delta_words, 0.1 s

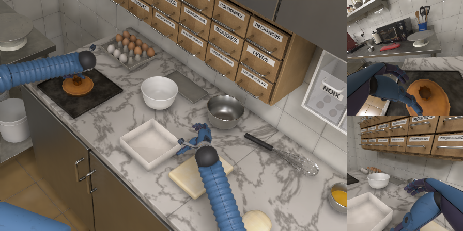R 167 1286 1183, -43 75 50, 51 -26 82, 116, tips 15 -27 139, 23 111 142, 6 111 142, -11 112 137. L -355 1313 1577, 6 90 43, 99 0 -15, 72, tips 15 2 143, 24 -84 142, 6 -85 142, -9 -32 70. Camera 1430, 6 70 72, 100 -9 0

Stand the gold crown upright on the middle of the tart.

R right 0 tipaway 0t501500500i500500500m500500500r500500500 L left 6 up 29 near 36 tipaway 0 open 1t500501499i500500500m500500500r500500499
